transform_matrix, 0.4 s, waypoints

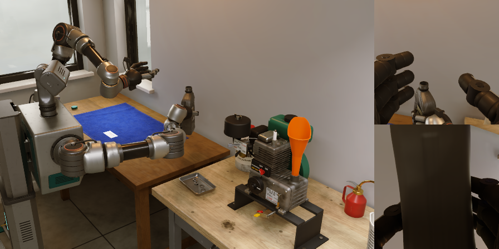R 780 145 269, 65 68 -34, -72 69 0, 52, tips 0 -34 144, 23 36 147, 0 36 146, -23 37 146. L 527 52 559, 95 28 13, 28 -96 1, 51, tips 0 35 145, 23 -34 146, 0 -34 146, -23 -34 146. Base. Camera -234 -1576 1060, 46 79 -40, 86 -51 0
right matrix: -0.237 -0.722 0.650 0.780 -0.246 0.691 0.679 0.145 -0.940 0.001 -0.342 0.269; gripper: 0.052; thumb: 0.000 -0.034 0.144; index: 0.023 0.036 0.147; middle: 0.000 0.036 0.146; ring: -0.023 0.037 0.146
left matrix: -0.126 0.276 0.953 0.527 -0.026 -0.961 0.275 0.052 0.992 0.010 0.129 0.559; gripper: 0.051; thumb: 0.000 0.035 0.145; index: 0.023 -0.034 0.146; middle: 0.000 -0.034 0.146; ring: -0.023 -0.034 0.146
base: 0.000 0.000 0.000

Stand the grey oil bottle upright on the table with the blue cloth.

right matrix: -0.220 -0.772 0.596 0.774 -0.265 0.635 0.725 0.182 -0.939 0.001 -0.345 0.171; gripper: 0.038; thumb: 0.000 -0.007 0.136; index: 0.023 0.020 0.144; middle: 0.000 0.020 0.143; ring: -0.023 0.022 0.144
left matrix: -0.128 0.276 0.953 0.527 -0.027 -0.961 0.275 0.052 0.991 0.010 0.130 0.559
